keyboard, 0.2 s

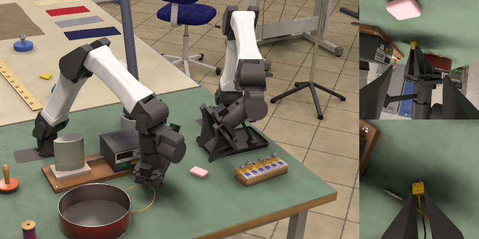R -25 924 1367, 6 99 15, 95 0 -33, 15. L 104 854 1398, -78 58 -24, 31 3 -95, 75. Camera 956, 2 48 88, 100 -3 0

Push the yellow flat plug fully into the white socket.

R> r1 w2 k4 j1 x1
